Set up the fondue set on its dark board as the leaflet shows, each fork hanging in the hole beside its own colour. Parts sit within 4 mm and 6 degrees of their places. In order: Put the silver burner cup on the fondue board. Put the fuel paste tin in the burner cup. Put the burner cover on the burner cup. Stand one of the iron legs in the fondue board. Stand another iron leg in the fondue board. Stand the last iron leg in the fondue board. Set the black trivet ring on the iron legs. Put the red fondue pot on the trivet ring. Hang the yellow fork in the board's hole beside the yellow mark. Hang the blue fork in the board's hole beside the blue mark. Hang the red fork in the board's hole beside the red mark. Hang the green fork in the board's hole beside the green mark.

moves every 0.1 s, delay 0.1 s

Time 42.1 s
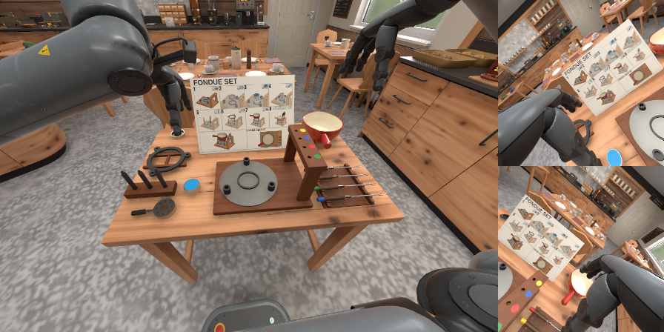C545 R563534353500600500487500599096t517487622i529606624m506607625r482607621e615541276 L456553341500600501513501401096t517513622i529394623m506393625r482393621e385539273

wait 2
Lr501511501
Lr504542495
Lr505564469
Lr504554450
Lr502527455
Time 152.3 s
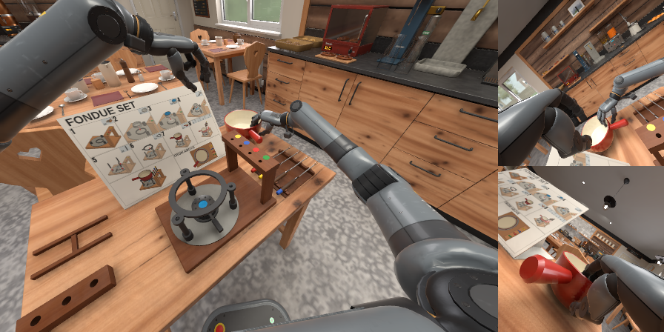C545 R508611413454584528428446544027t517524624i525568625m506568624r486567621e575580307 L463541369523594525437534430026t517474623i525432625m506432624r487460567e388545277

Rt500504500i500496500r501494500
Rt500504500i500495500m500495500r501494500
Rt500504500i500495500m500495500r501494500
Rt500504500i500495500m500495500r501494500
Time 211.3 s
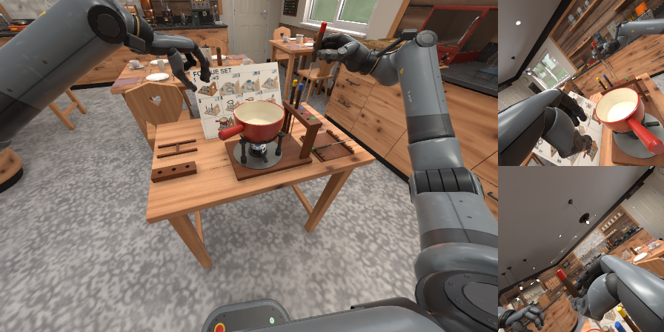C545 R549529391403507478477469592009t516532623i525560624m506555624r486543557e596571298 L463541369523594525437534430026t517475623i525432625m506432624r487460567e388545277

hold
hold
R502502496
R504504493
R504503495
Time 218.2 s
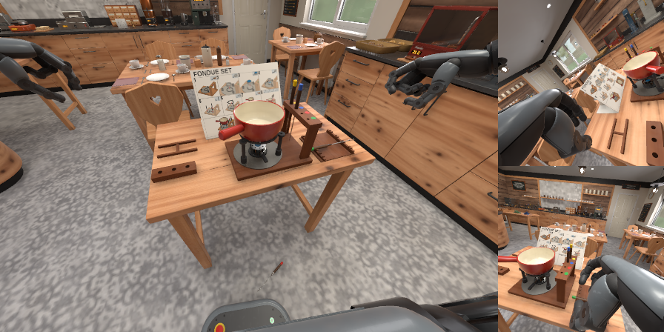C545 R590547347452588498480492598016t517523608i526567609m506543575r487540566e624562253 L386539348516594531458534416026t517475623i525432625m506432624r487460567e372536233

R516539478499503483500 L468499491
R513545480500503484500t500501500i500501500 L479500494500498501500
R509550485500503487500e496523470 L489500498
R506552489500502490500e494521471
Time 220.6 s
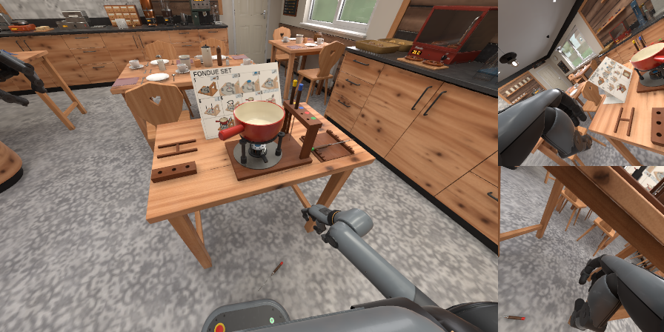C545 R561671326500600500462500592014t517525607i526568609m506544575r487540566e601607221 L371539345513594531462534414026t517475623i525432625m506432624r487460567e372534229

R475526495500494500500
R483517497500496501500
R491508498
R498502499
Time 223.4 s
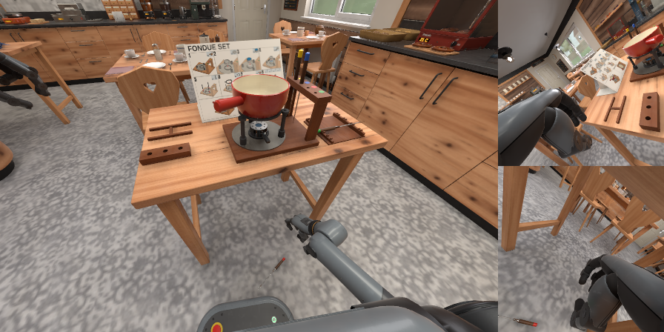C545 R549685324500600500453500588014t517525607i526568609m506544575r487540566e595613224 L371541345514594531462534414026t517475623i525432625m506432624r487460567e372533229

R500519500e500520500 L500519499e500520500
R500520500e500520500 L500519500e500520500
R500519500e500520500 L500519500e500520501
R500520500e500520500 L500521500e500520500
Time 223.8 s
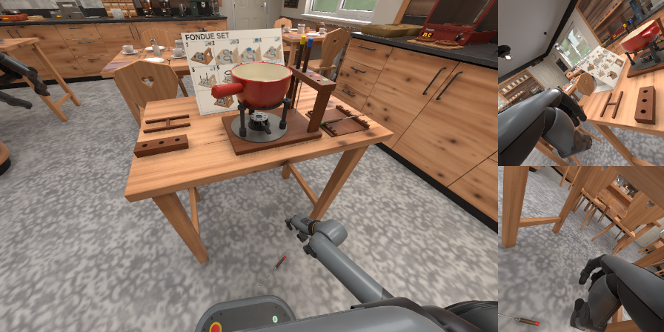C545 R549685324500600500453500588014t517525607i526568609m506544575r487540566e595613224 L371541345514594532462534414026t517475623i525432625m506432624r487460567e372533229

R500520500e500520500 L500521500e500520500
R500519500e500520500 L500519500e500520500
R500519500e500520500 L500519500e500521501
R500519500e500520500 L500519500e500520501
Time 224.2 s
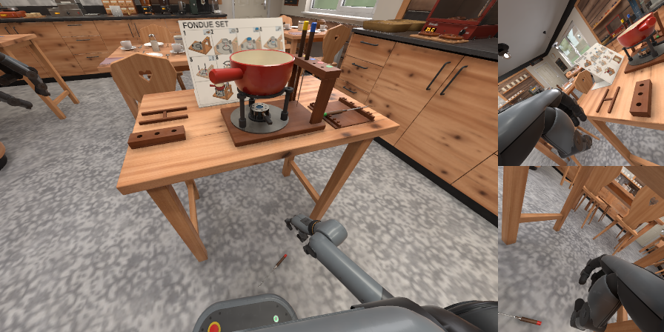C545 R549685324500600500453500588014t517525607i526568609m506544575r487540566e595613224 L371541345514594531462534414026t517475623i525432625m506432624r487460567e372533229

R500521500e500520500 L500521500e500520500
R500521500e500520500 L500520500e500520499
R500520500e500520500 L500520500e500520500
R500519500e500520500 L500519500e500520500
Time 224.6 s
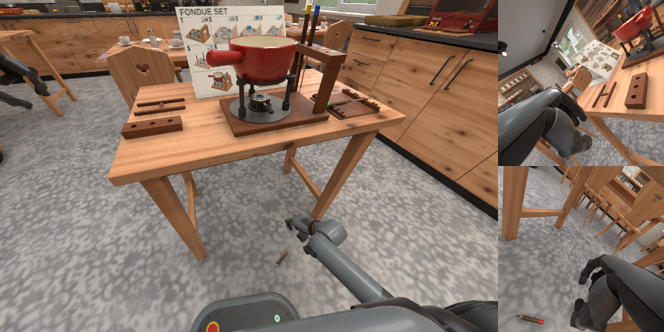C545 R549685324500600500453500588014t517525607i526568609m506544575r487540566e595613224 L371541345514594531462534414026t517475623i525432625m506432624r487460567e372533229

R500519500e500520500 L500519500e500520500
R500519499e500520500 L501519500e500520500
R500521500e500520500 L501520500e500520500
R500520500e500520500 L500520499e500520500
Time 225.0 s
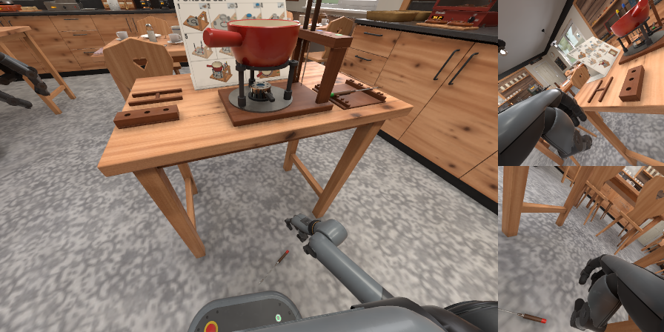C545 R549684324500600500453500588014t517525607i526568609m506544575r487540566e595613224 L371541345514594531462534414026t517475623i525432625m506432624r487460567e372533229

R500521500e500521500 L500521500e500521500
R501519500e501520500 L500520500e500521501
R500519500e500520500 L500519500e500520500
R500520500e500520500 L500520500e500520500
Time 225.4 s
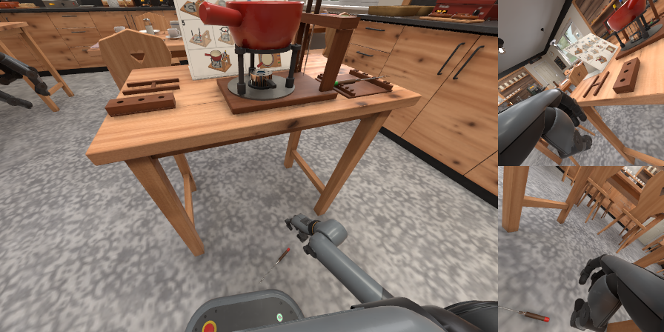C545 R549684324500600500453500588014t517525607i526568609m506544575r487540566e595613224 L371541345514594531462534414026t517475623i525432625m506432624r487460567e372533229

R500520500e500520500 L500520500e500520500
R500520500e500520500 L500520500e500521500
R500521500e500520500 L500520500e500520500
R500521500e500520500 L500521500e500520500
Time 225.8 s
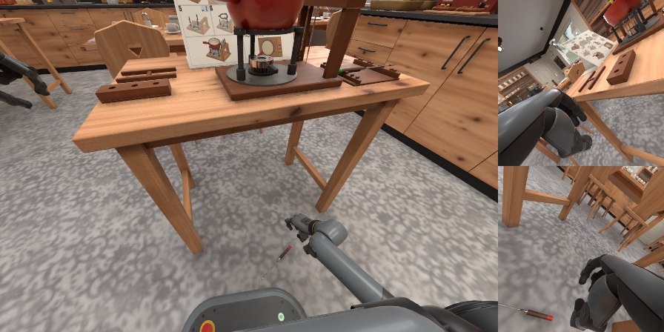C545 R549684324500600500453500588014t517525607i526568609m506544575r487540566e595613224 L371541345513594532462534414026t517475623i525432625m506432624r487460567e372533229

R500520500e500520500 L500520500e500520500
R500520500e500520500 L500520500e500520500
R500519500e500520500 L500519500e500520500
R500519500e500520500 L500519500e500520500
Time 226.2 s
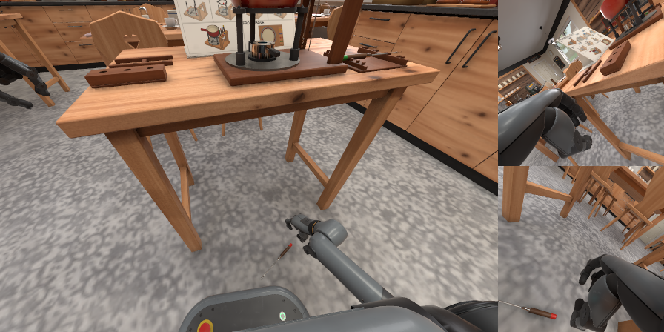C545 R549685324500600500453500588014t517525607i526568609m506544575r487540566e595613224 L371541345514594531462534414026t517475623i525432625m506432624r487460567e372533229

R500518500e500520500 L500518499e500520500
R500517500e501520499 L500517500e500521501
R500514500e502519499 L500514500e500521503
R500511500e501514500 L500511500e500516502
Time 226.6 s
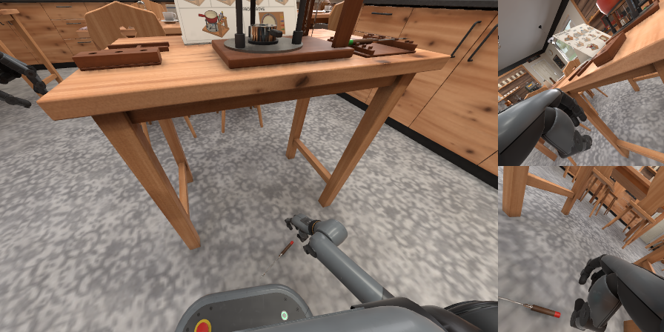C545 R549684324500600500453500588014t517525607i526568609m506544575r487540566e595613224 L371540345513594532462534414026t517475623i525432625m506432624r487460567e372533229

R500508500e500508500 L500508500e500509500
R500505500e500504500 L500505500e500504500
Re500502500
hold
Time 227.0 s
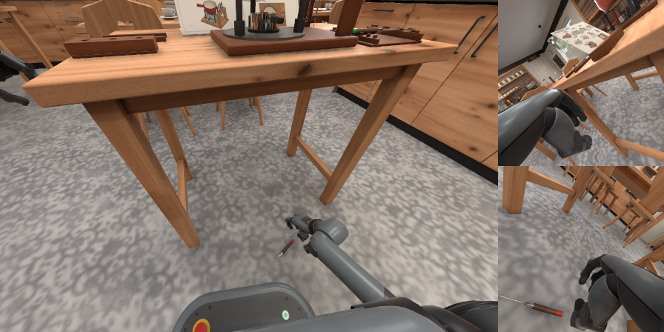C545 R549683324500600500453500588014t517525607i526568609m506544575r487540566e595612224 L371539345514594531462534414026t517475623i525432625m506432624r487460567e372534229

hold
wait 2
R500503500 L500503500
R500510500e500509500 L500509500e500509500
R500517500e500518500 L501517500e500518500
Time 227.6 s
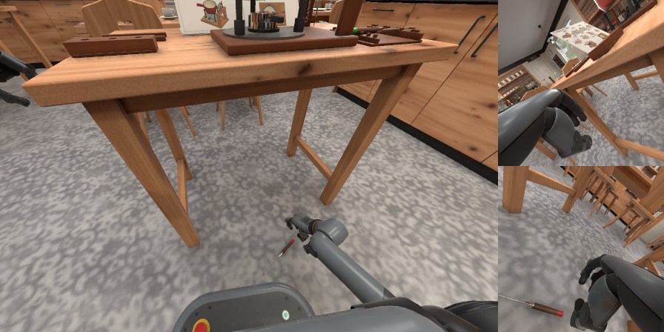C545 R549683324500600500453500588014t517525607i526568609m506544575r487540566e595612224 L371540345513594532462534414026t517475623i525432625m506432624r487460567e372533229

R500523500e500522500 L501523500e500522499
R500526500e498522500 L500526500e500520498
R500524500e499521500 L500524500e500519498
R500520500e500520500 L500521500e500520500
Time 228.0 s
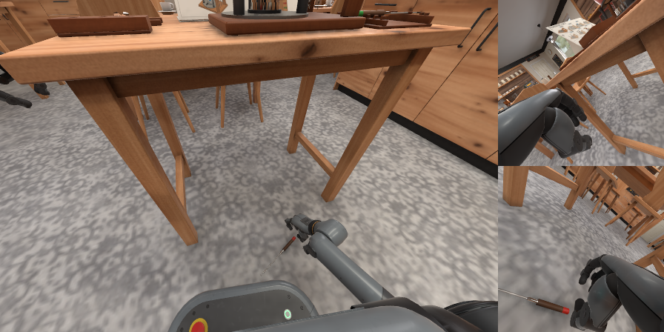C545 R549685324500600500453500588014t517525607i526568609m506544575r487540566e595612224 L371541345514594531462534414026t517475623i525432625m506432624r487460567e372532229

R500520500e500520500 L500519500e500520500
R500519500e500520500 L500519500e500520500
R500520500e500520500 L500520500e500520500
R500520500e500520500 L500520499e500520500
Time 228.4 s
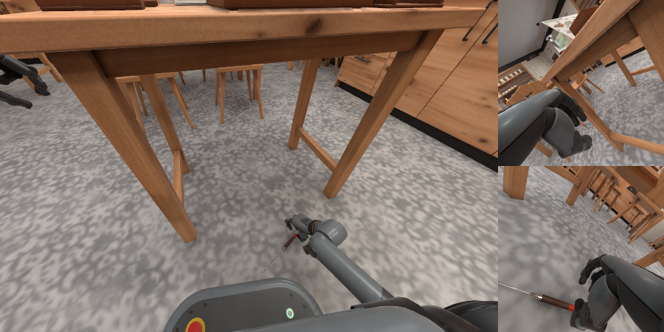C545 R549684324500600500453500588014t517525607i526568609m506544575r487540566e595612224 L371541345514594532462534414026t517475623i525432625m506432624r487460567e372532229

R500519499e500520500 L500519500e500520500
R500514500e502519499 L500514500e500522503
R500507500e502512499 L500507500e500515503
hold
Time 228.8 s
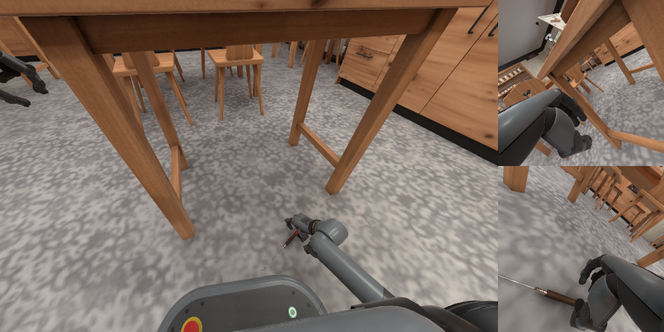C545 R549683324500600500453500588014t517525607i526568609m506544575r487540566e595612224 L371539345514594531462534414026t517475623i525432625m506432624r487460567e372533229

hold
hold
hold
R501509500
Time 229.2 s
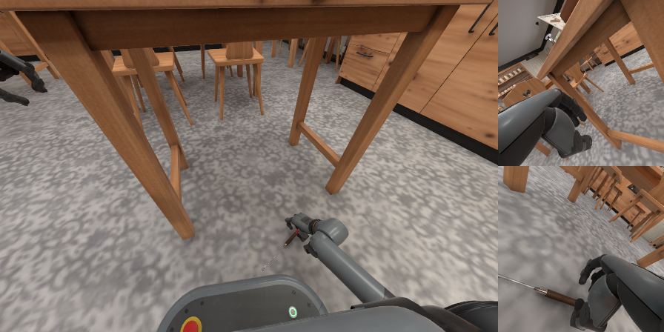C545 R549683324500600500453500588014t517525607i526568609m506544575r487540566e595612224 L371539345514594531462534414026t517475623i525432625m506432624r487460567e372534229

R501517500
R500522500
R500523500
R501520500
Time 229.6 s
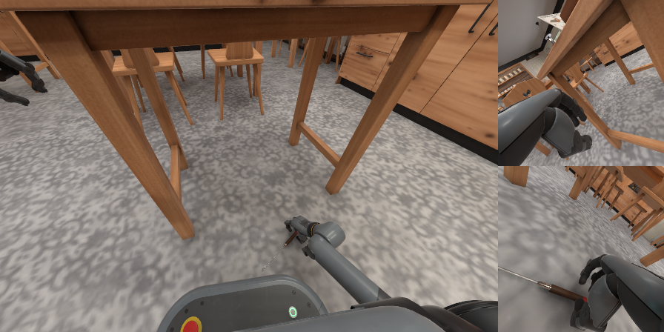C545 R549690323500600500453500588014t517525607i526568609m506544575r487540566e594614225 L371539345514594531462534414026t517475623i525432625m506432624r487460567e372534229

R501515500
R500509500
hold
hold
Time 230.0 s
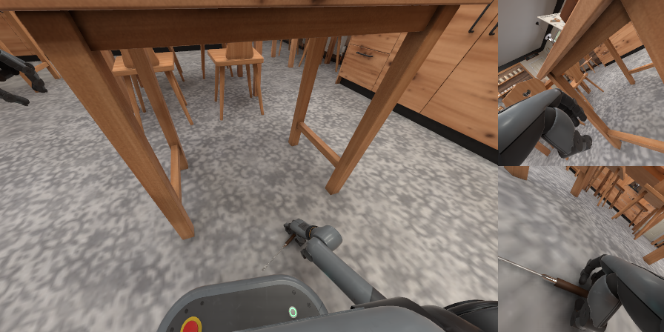C545 R549696324500600500453500588014t517525607i526568609m506544575r487540566e592615226 L371539345514594531462534414026t517475623i525432625m506432624r487460567e372534229

hold
R500501500
R500502500
R500502500
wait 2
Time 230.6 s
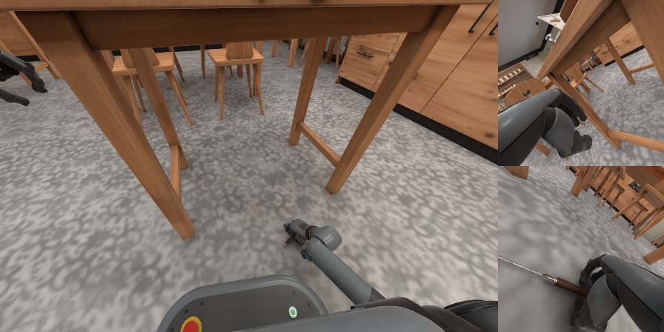C545 R549696324500600500453500588014t517525607i526568609m506544575r487540566e591616226 L371539345514594531462534414026t517475623i525432625m506432624r487460567e372534229

R501502500
R501503500
hold
R500503500i500500501
hold
Rt500500501
Ri500501501
hold
R501502499t500502501i500498501
Rt500505500i500496500
Ri500495500
Ri500495500
R500502500i500495500
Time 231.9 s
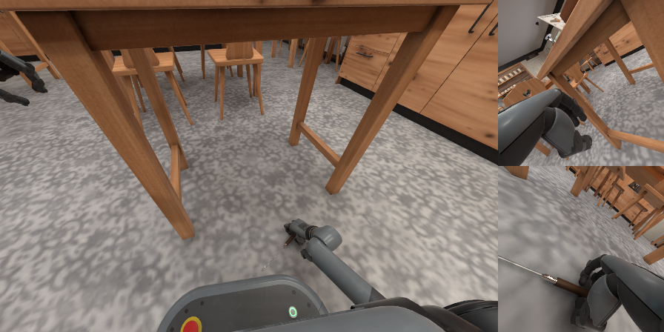C545 R549696324499600500453500588010t517528607i526564609m506544575r487540566e591616226 L371539345514594531462534414026t517475623i525432625m506432624r487460567e372534229

Rt500502500i500495500
Ri500495500 L500500500
Rt500502500i500495500
Rt500503500i500495500
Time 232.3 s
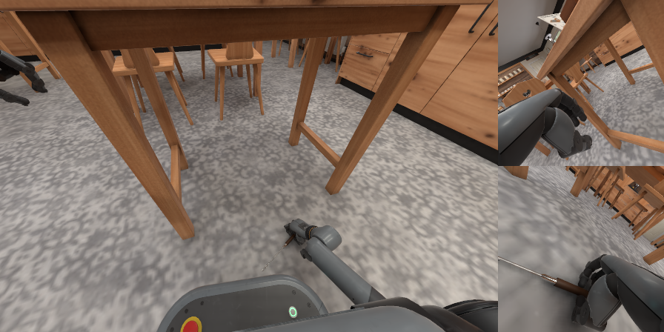C545 R549696324499600500453500588005t518531607i525559609m506544575r487540566e591616226 L371539345514594531462534414026t517475623i525432625m506432624r487460567e372534229

Rt500499500i500499500
Rt500501499i500498499m500500499
Rt501504498i500497497m500500497r500500497
Rt501505498i500495497
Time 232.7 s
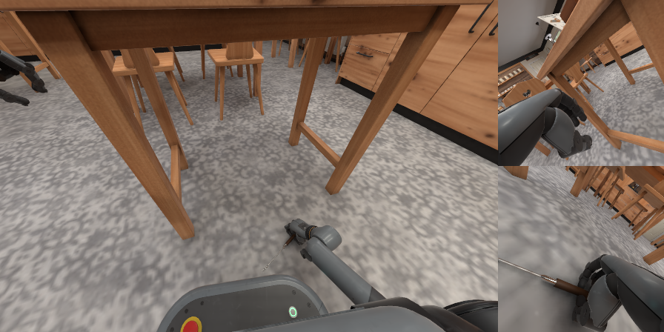C545 R549696324499600500453500588004t517531607i525558609m506544575r487540566e591616226 L371539345514594531462534414026t517475623i525432625m506432624r487460567e372534229

Rm500500497r500500497
Rt501505499i500495499m500500497r500500497
Rm500500497r500500497
Rm500500497
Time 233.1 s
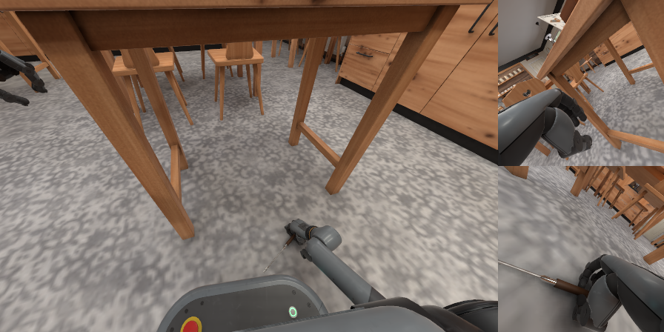C545 R549697324500600500453500588002t518532606i525557608m506544571r487540563e591616226 L371539345514594531462534414026t517475623i525432625m506432624r487460567e372534229

Rt501506499i500495498m500500497r500500497
R501500499
R501497499m500500497r500501497
R500495500
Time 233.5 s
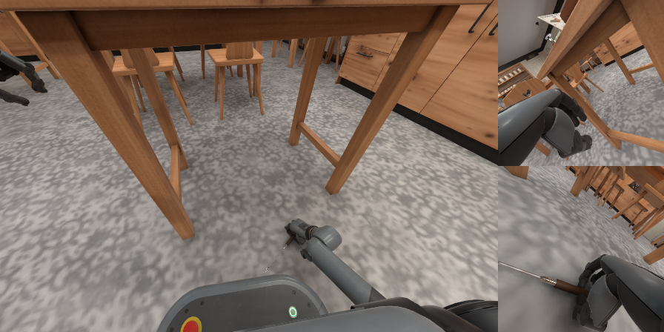C545 R549696324500600500453500588002t517532607i525556609m506544568r487540559e591616226 L371539345514594531462534414026t517475623i525432625m506432624r487460567e372534229

R499493500
R500492500t501506498i500494497m500500497r500501499
R500491500
R500491500
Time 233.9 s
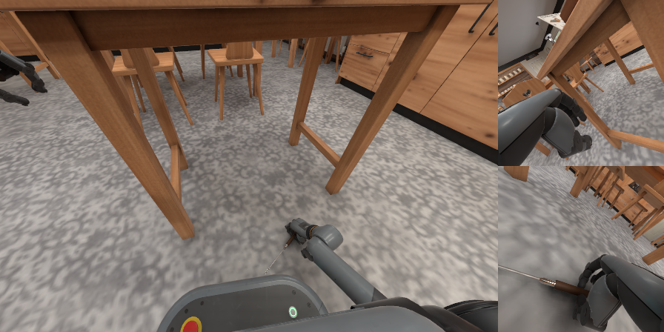C545 R549694323500600500453500588001t517532607i525556609m506544565r487541558e592615225 L371539345514594531462534414026t517475623i525432625m506432624r487460567e372534229

R500490500
R500490500
R499489501
R500488500
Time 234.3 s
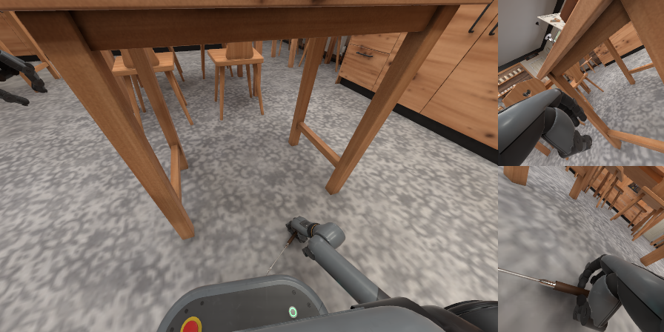C545 R549689323500600500453500588001t517533607i525556609m506544563r487542557e594614225 L371539345514594531462534414026t517475623i525432625m506432624r487460567e372534229

R500487500
R500487500
R500486500
R500486500
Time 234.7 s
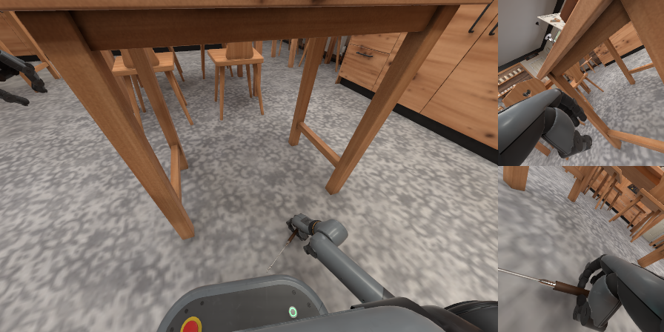C545 R549684324500600500453500588001t517533607i525556609m506544563r487542557e595612224 L371539345514594531462534414026t517475623i525432625m506432624r487460567e372534229

R500487500
R500489500
R500491500
R500495500
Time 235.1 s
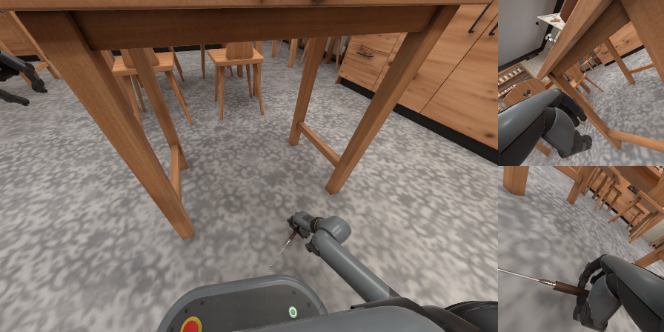C545 R549678324500600500453500588001t517533607i525556609m506544563r487542557e597611224 L371539345514594531462534414026t517475623i525432625m506432624r487460567e372534229

R500498500
hold
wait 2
L500499500
R500497500e499498500 L500497500e500497500
